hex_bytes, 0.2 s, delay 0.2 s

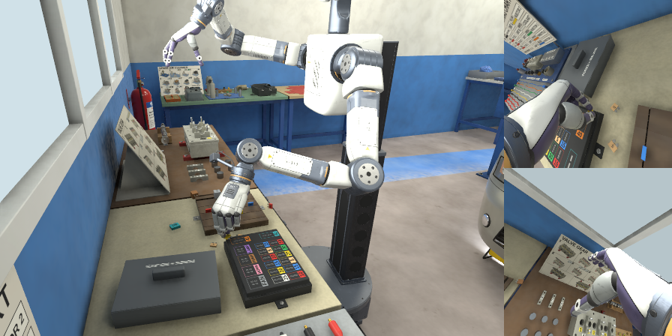R -241 91 1171, 0 100 0, -98 0 -19, 96, tips 15 -12 123, 21 106 124, 4 106 125, -13 107 122, -28 104 102. L -72 490 712, 0 100 1, 47 -1 88, 0, tips 15 -40 124, 17 -57 125, 7 -45 64, -10 -42 57, -22 -42 51. Base. Camera 1352, 0 39 92, 100 0 0

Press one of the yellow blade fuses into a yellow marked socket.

800800800800800800000800800800800800800800800800800800800800800800800800800800800800E6A8008117FC8008008008017F8813801806818800800800800800800
